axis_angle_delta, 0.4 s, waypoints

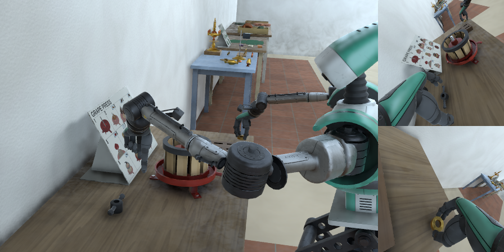R 549 -556 39, 0 -1 -100, 82 -58 1, 32, tips 15 21 124, 24 68 126, 7 67 126, -9 40 59, -21 39 53. L 588 280 212, 0 0 -100, -54 84 0, 82, tips 15 1 124, 24 -96 125, 6 -95 125, -10 -40 66, -21 -39 60. Base. Camera 16 1242 697, 39 -87 -32, -91 -42 4

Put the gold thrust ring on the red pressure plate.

right position: 0.9 8.4 6.6; rotation: 0.00 -0.06 -1.00 1.6; gripper: 1.7; thumb: 0.1 1.2 -0.2; index: -0.1 -0.6 -0.1; middle: 0.0 -0.5 -0.2; ring: -0.1 0.2 -0.2; little: 0.0 0.1 -0.1
left position: 0.0 0.1 0.0; rotation: 0.65 0.04 0.76 0.1; gripper: 8.2; thumb: 0.1 0.1 0.0; index: 0.0 0.0 0.0; ring: 0.0 0.0 0.0; little: 0.0 0.0 0.0
base: 0.0 0.0 0.0
